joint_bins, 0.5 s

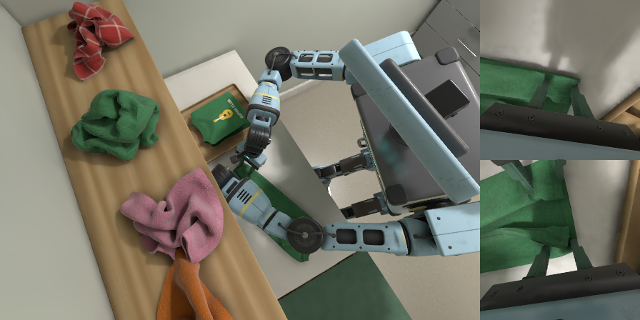R joints 93 34 -80 106 -119 78 31, 502 -101 19, 18 16 -97, 64 -77 -1, 42. L joints 105 -4 -87 45 -98 82 88, 596 -22 17, -6 -6 -100, 64 -77 1, 42. Torso joints 379. Base. Camera 581 237 1044, -5 -34 -94, -99 14 0

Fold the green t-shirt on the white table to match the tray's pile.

127 127 128 126 127 127 127 76 128 128 128 128 128 128 128 77 128 128 128 128
